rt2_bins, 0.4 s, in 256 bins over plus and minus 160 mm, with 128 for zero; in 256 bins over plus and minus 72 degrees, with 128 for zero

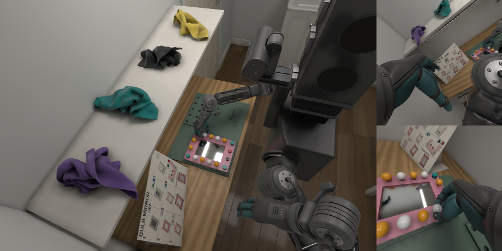R 434 -95 70, -26 16 -95, 64 76 -5, 21, tips 14 28 124, 23 63 125, 6 64 125, -10 43 56. L 72 374 574, 0 0 -100, -100 0 0, 96, tips 15 12 123, 21 -106 124, 4 -106 125, -13 -107 122. Base. Camera 159 537 1250, 28 -47 -84, -93 -36 -11

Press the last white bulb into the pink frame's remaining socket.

0 131 125 127 136 137 128 239 128 128 128 128 128 128 128 128 128 128 128 128 128 128 128 128 128 128 0 128 128 128 128 128 128 128 128 128 128 128 128 128 128 128
